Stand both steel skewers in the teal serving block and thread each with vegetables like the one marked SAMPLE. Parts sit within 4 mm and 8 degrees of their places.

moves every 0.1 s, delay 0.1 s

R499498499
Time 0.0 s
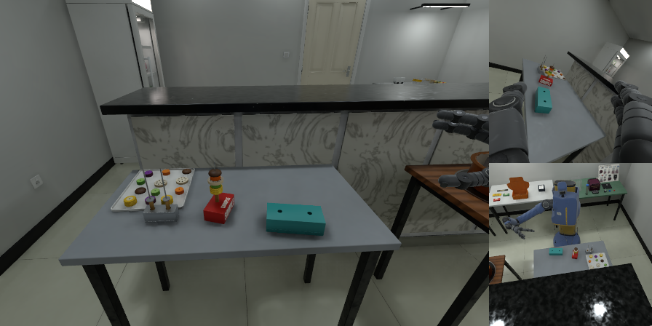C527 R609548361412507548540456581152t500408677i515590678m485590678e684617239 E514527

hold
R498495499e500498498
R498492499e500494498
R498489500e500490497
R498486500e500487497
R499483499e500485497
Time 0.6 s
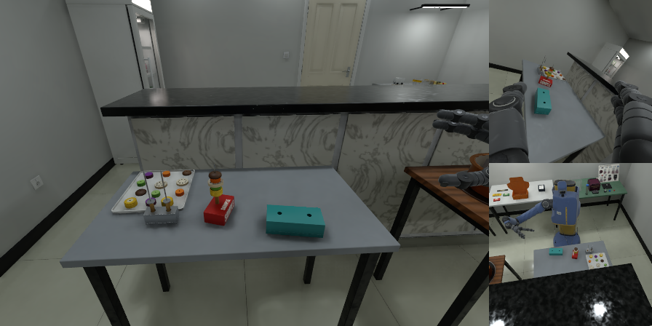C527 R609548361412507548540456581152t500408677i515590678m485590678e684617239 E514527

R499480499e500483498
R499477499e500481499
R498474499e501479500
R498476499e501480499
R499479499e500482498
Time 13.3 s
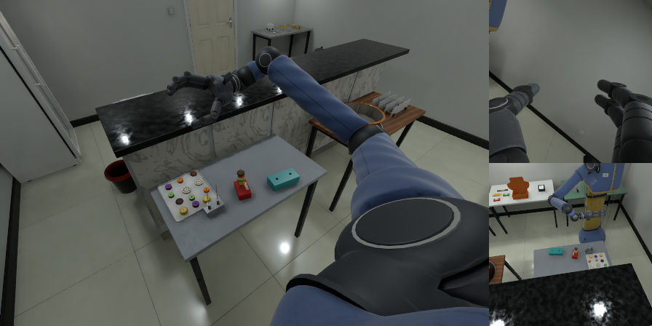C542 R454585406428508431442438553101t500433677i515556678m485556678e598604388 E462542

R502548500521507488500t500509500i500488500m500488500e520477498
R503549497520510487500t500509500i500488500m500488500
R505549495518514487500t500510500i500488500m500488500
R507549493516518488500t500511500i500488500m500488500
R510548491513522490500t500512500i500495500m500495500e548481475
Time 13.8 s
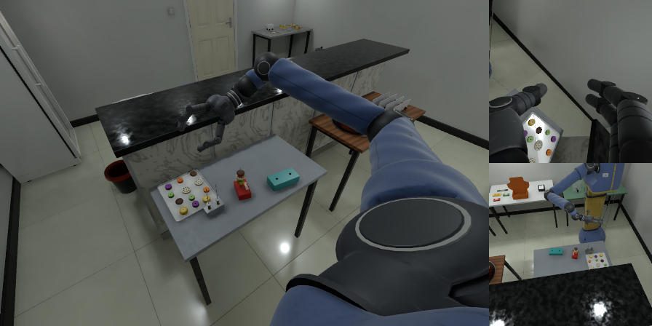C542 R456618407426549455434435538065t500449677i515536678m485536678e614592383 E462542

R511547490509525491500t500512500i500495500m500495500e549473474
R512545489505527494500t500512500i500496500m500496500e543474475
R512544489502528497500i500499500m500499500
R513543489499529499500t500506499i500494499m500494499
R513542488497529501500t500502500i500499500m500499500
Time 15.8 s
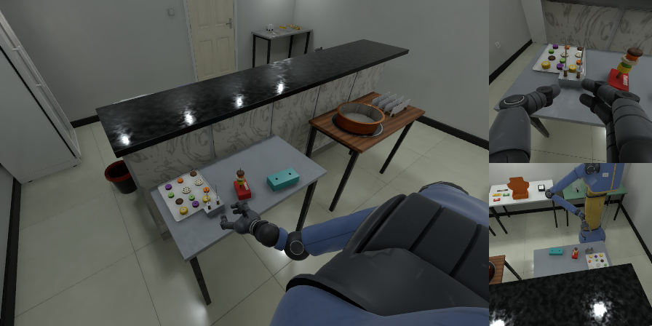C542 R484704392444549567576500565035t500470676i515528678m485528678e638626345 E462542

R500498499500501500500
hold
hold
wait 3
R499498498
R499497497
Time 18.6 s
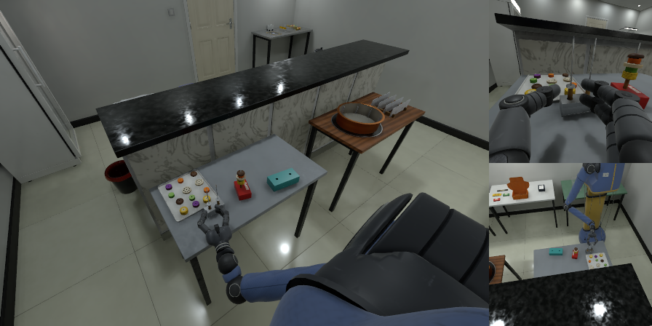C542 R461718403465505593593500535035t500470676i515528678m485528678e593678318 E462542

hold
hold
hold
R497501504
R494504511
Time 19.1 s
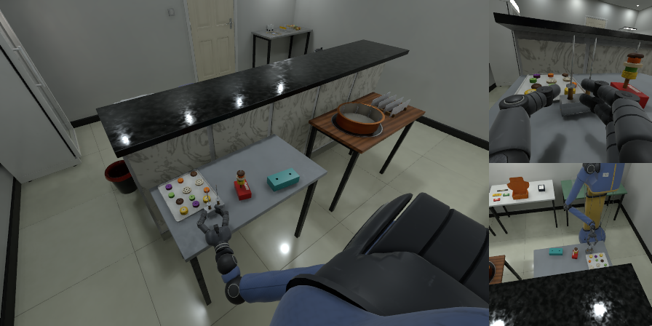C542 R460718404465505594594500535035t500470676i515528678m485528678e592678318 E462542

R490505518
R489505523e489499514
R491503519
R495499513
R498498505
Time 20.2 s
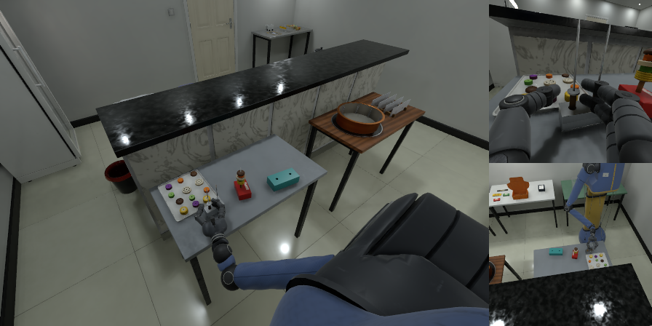C542 R455721415465505594594500535035t500471676i515528678m485528678e586679323 E462542

R500498499i500496500m500496500
Rt500504500i500496500m500496500
Rt500504500i500496500m500496500
Rt500504500i500496500m500496500
Rt500504500i500496500m500496500
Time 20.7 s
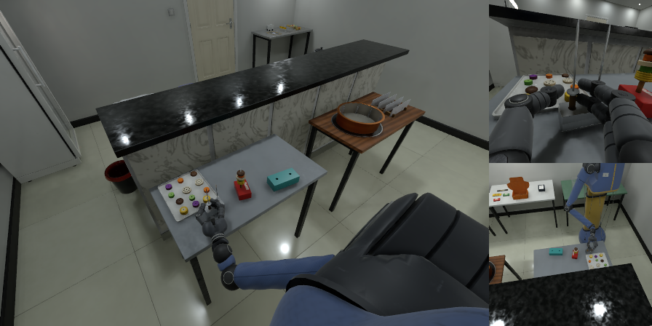C542 R455721415465505594594500535021t500478676i515522678m485522678e586678323 E462542

Rt500504500i500496500m500496500
Rt500504500i500496500m500496500
Rt500499500i500496500m500501500
Ri500496500
Ri500496501
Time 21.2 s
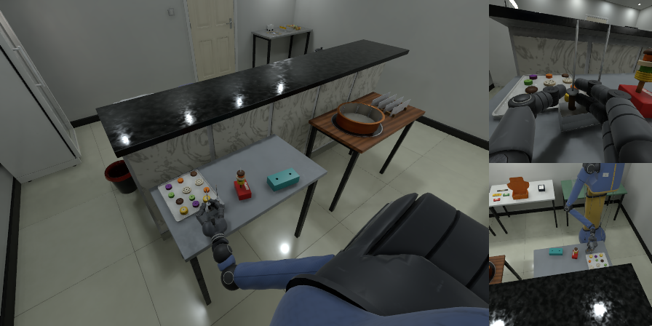C542 R455721415465505594594500535015t500480677i515516678m485520678e586678323 E462542

Ri500496500
Ri500495500
Ri500494500
Rt500503499i500498499m500498499
Rt500508497i500496497m500494498
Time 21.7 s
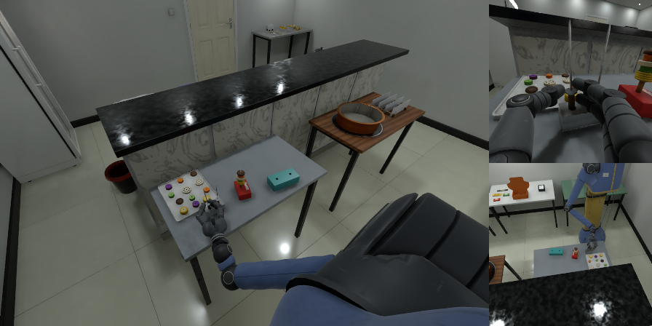C542 R455721415465505594594500535015t500479677i515511679m485521678e586678323 E462542

Rt500513495i500493496m500491497
hold
Ri500492497
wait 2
R500490499
R500480499
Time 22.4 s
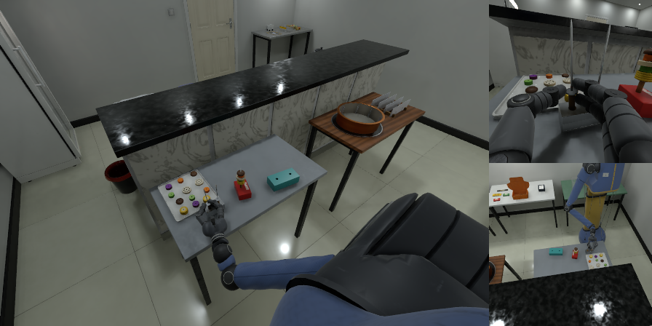C542 R455720415465505594594500535011t500481676i515512678m485518677e586678323 E462542

R500471498e510492509
R500467496
R503474488
R509485480500502500500
R521492478499503500500
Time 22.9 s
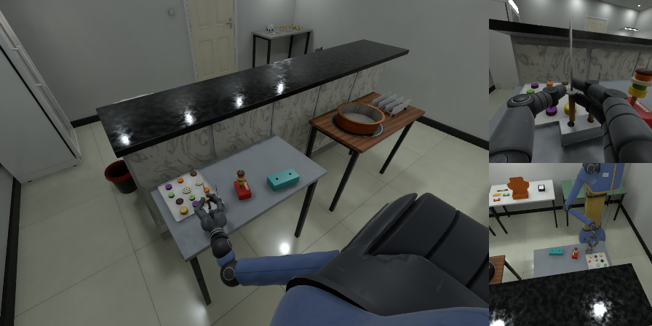C542 R456708413465506594594500535011t500481676i515512678m485518677e590676324 E462542

R531496483499504500500e521500479
R539497499499505500500e525497480
R542496515498505501500e527490494
R543496525498505501500e528482508
R543496529499504500500e528479513
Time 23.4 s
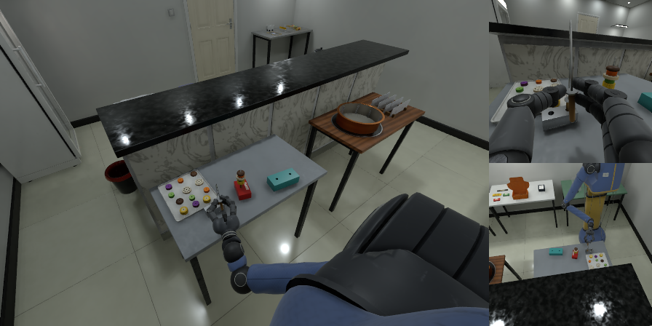C542 R474705411472509596596502528011t500481676i515512678m485518677e602674317 E462542

R543496529499504500500e528478513
R543495528498505501500e527478513
R543494528498505501500e525477513
R543495528499504500500e524476512
R543496529500504500500e523476512
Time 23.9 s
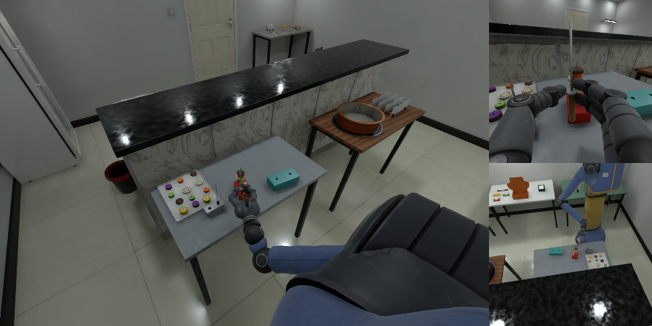C542 R500704429481512597598504519011t500481676i515512678m485518677e620659325 E462542

R543496529500505501500e521477511
R543496528500505501500e520477510
R543495529501504501500e519477510
R543496529501504501500e517478510
R543495528501505501500e515479509
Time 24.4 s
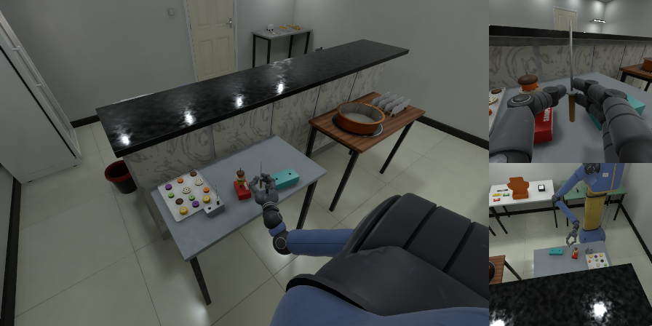C542 R522703444488512599599505512011t500481676i515512678m485518677e629649329 E462542

R543495528501505500500e513480508
R543495528502504500500e512482508
R543496528502504501500e511483507
R542496528502505501500e509485507
R539496526502504500500
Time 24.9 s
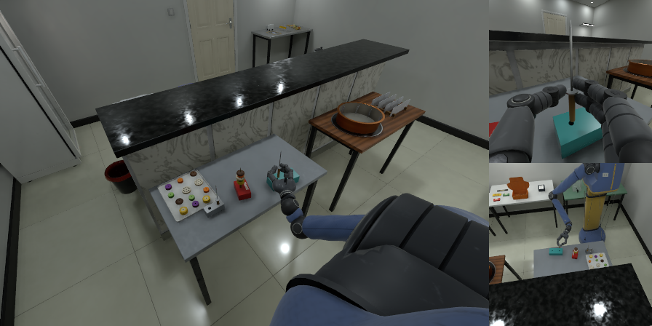C542 R549702463496508600600507503011t500481676i515512678m485518677e636637335 E462542

R534496522501504500500
R524496515
R514497508500502500500t500509497
R507497503
hold
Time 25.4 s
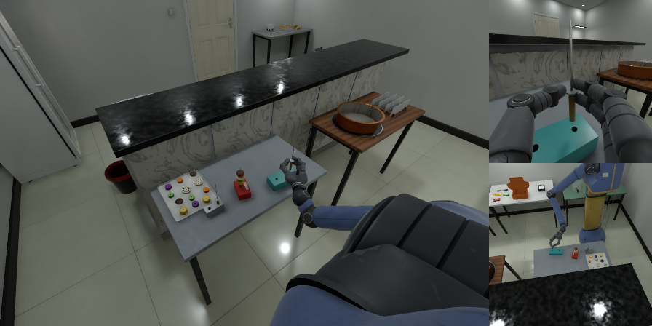C542 R563701472501507600600507499011t500481676i515511678m485518677e638633335 E462542

hold
hold
hold
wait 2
R500506498501500501500
R501514498502500501500e490513497
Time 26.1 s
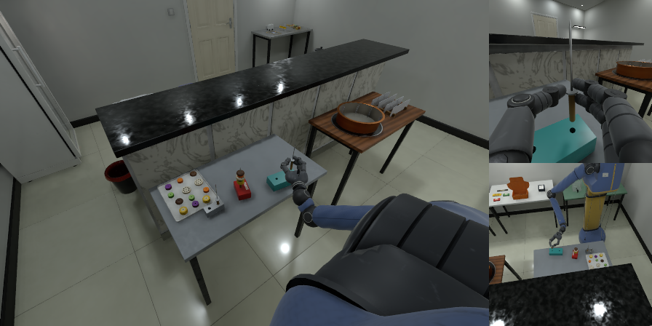C542 R564701473501507600600507498011t500481676i515511678m485518677e638633335 E462542

R500515498e490512498
R500511498501500500500
R500507498
R500503498
hold
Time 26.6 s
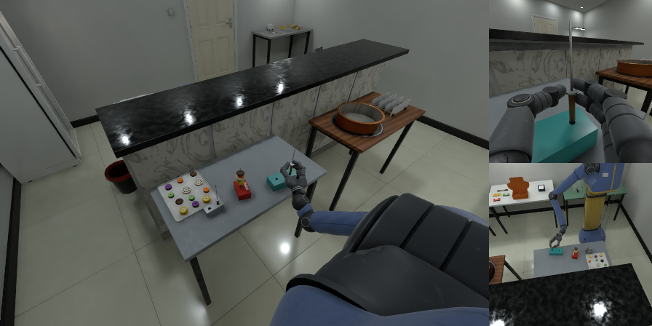C542 R564709472501505600600508498011t500481676i515511678m485518677e635639334 E462542

R500499499
hold
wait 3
R500499499
R500501500
R500501500
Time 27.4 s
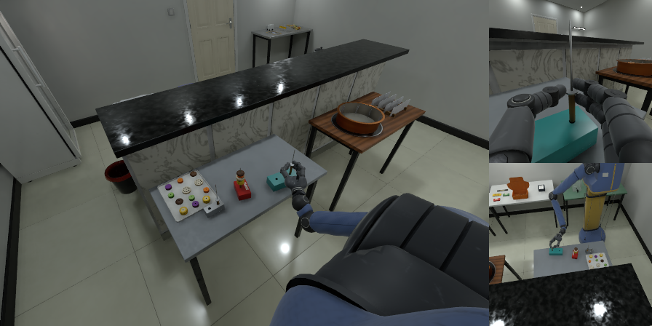C542 R564710473501505600600508498011t500481676i515511678m485518677e634640334 E462542

R500500499
R499500498
R499501498
hold
R500498499
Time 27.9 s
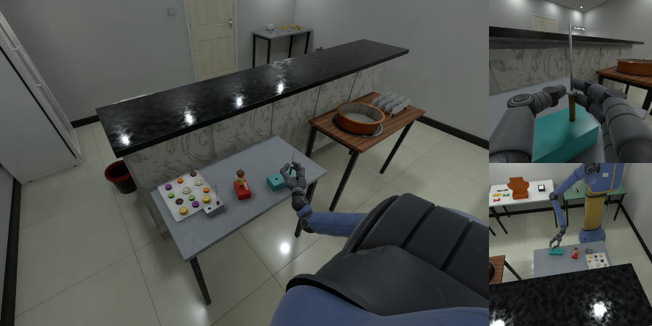C542 R564711473501504600600508498011t500481676i515511678m485518677e633641333 E462542

hold
hold
hold
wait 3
R500496499
R500493500
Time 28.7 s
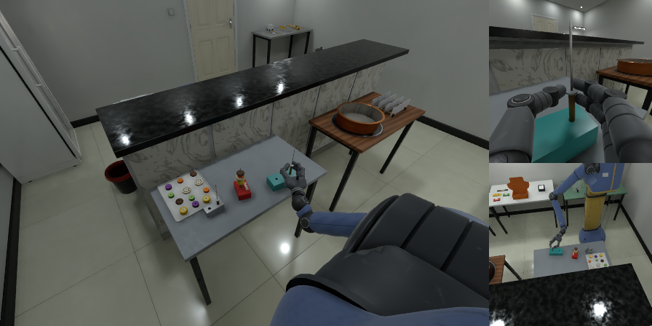C542 R564711473501505600600508498011t500481676i515511678m485518677e633641333 E462542

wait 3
Rm500492497
hold
hold
R500498499
R500500499
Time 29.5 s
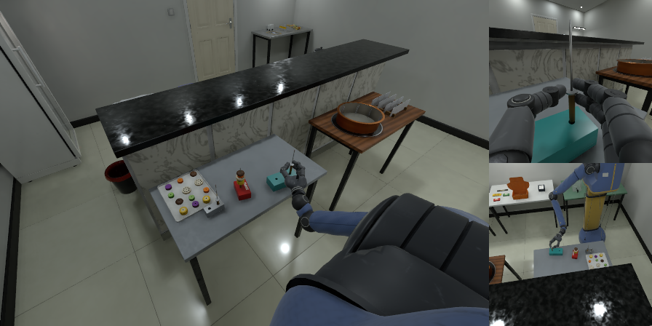C542 R564709473501505600600508498011t500481676i515511678m485518677e634640334 E462542

R500501500
R500501499
R500501498
R500501498
R500500499
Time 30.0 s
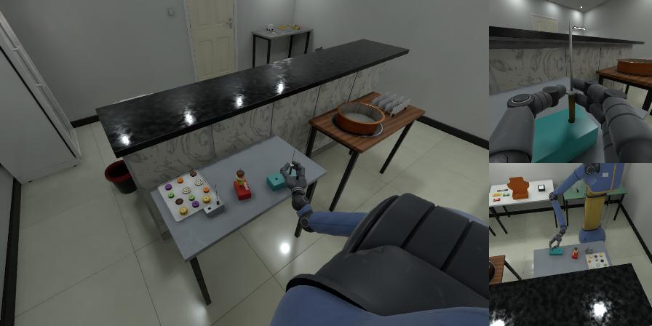C542 R564711473501505600600508498011t500481676i515511678m485518677e633641333 E462542

hold
hold
hold
R500499498
R499501498
R499503499
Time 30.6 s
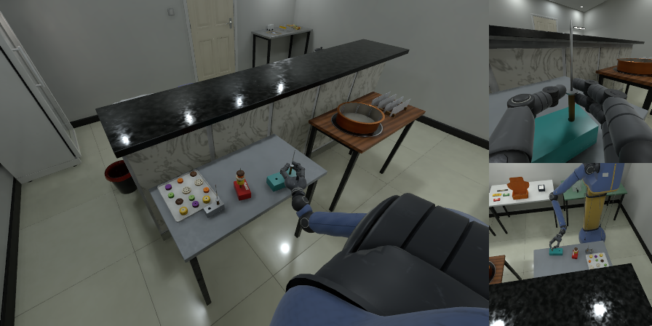C542 R564712473501505600600508498011t500481676i515511678m485518677e633642333 E462542

R500504499
R500504498
R500503498
R500502499
R500503499500499500500
